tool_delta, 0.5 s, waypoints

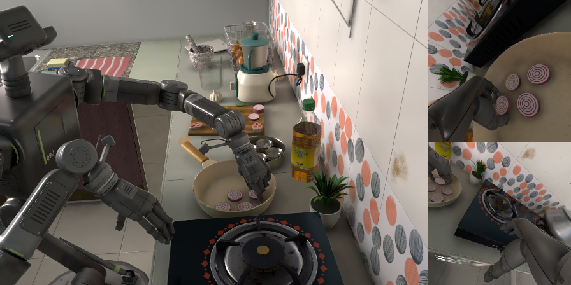R -198 647 668, 0 100 0, 98 0 -20, 96, tips 15 -12 123, 21 106 124, 4 106 125, -13 107 122, -28 104 102. L 70 810 965, 19 98 8, -40 0 92, 26, tips 15 -17 124, 15 -74 125, 7 -44 69, -10 -41 61, -21 -39 56. Base. Camera 1631, -4 54 84, 100 7 0

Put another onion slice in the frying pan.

R501500500500500500500 L501500500500500499508t501506500i500493500m500500502r500500501l500500500 B500500500
